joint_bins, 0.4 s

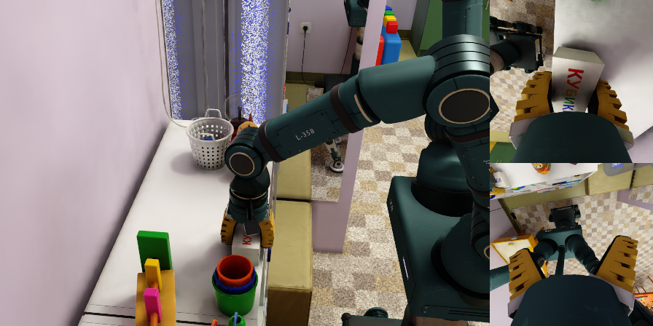R joints -23 4 13 74 -19 114 30, 369 -137 417, 0 0 -100, 0 -100 0, 87. L joints -12 24 -10 106 -20 52 105, 523 194 29, 1 0 -100, 100 0 1, 48. Torso joints 187. Camera 466 868 679, 8 -81 -58, -99 -10 1

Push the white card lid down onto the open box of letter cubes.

128 128 128 128 128 128 128 254 128 128 128 128 128 128 128 227 128
